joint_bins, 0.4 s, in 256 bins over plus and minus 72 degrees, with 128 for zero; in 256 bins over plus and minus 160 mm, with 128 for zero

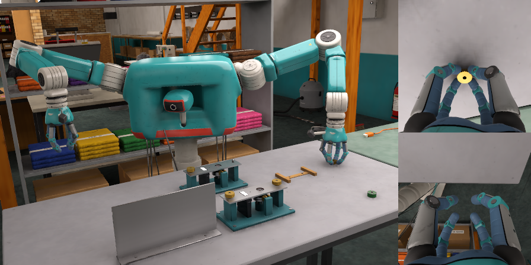R joints 106 86 -102 112 -72 77 -30, 418 -365 165, 0 1 -100, -32 -95 -1, 34, tips 0 -24 123, 24 0 123, 0 24 123, -24 0 123. L joints 56 114 -89 120 -86 52 -114, 262 539 15, -1 0 -100, -65 -76 1, 22, tips 0 17 124, 17 0 124, 0 -18 124, -18 0 124. Torso joints 432. Camera 1581 59 522, -96 0 -28, 1 100 -5

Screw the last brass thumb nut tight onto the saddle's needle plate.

128 128 128 128 128 128 128 69 128 128 128 128 128 128 128 128 128 128 128 128 128 128 128 128 128 128 128 10 128 121 123 116 128 120 128 138 120 137 128 120 128
